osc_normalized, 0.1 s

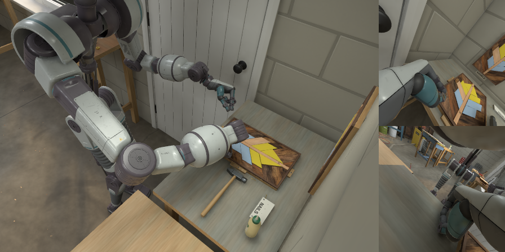R 523 -8 859, -9 -1 -100, -99 -9 10, 0, tips 24 48 132, 28 66 135, 9 54 84. L 557 282 947, 57 -68 -47, -72 -68 11, 0, tips 20 -47 152, 27 -62 155, 9 -54 86. Base. Camera 787 -750 1897, -27 63 -73, 90 43 3

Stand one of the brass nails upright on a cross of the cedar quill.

[0.000, 0.000, 0.019, 0.000, 0.000, 0.000, 1.00, 0.000, 0.000, 0.000, 0.000, 0.000, 0.000, 0.000, 0.007, -0.008, 0.000, 0.000, 0.000, 0.000, 0.000, 0.000, 1.00, 0.000, 0.000, 0.000, 0.000, 0.000, 0.000, 0.000, 0.000, 0.000, 0.000, 0.000, 0.000]
